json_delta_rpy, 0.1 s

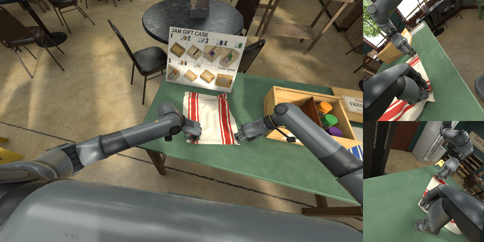R 453 -257 17, 0 1 -100, -17 99 1, 35, tips 17 20 124, 26 73 125, 6 71 125, -13 40 67. L 426 1 17, 1 -1 -100, -15 99 -1, 0, tips 16 -41 124, 24 -56 124, 6 -53 125, -13 -40 65. Base. Head 8 58. Camera 117 10 666, 53 7 -85, 14 -99 0

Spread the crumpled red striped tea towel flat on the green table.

{"right": {"position": {"x": -0.8, "y": -0.7, "z": 7.0}, "grip": 0.35}, "left": {"ring": {"ring_x": 0.0, "ring_y": -0.1, "ring_z": -1.6}}}
